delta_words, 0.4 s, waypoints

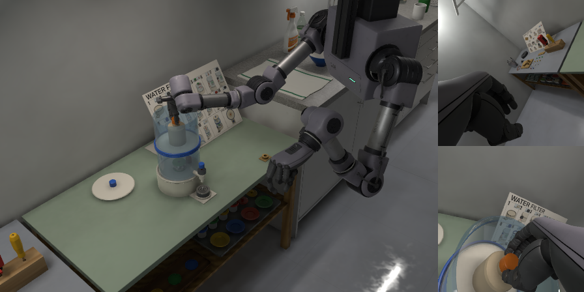R -203 919 1519, -1 100 1, -28 -1 96, 22, tips 11 28 124, 22 64 125, 5 67 125, -12 43 55, -28 40 51. L 147 808 953, -15 93 -33, 91 26 32, 24, tips 15 -27 124, 22 -67 126, 5 -66 125, -11 -40 66, -27 -38 59. Base. Camera 1245, -2 57 82, 100 3 0

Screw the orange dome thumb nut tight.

R up 1 tipaway 0 open 2t499499500i500501500m500501500r500499501l500499501 L down 20 away 19 tipaway 10 cw 10 tipright 7 open 20t500511500i501489500m500488500r500500500l500500500 B500500500
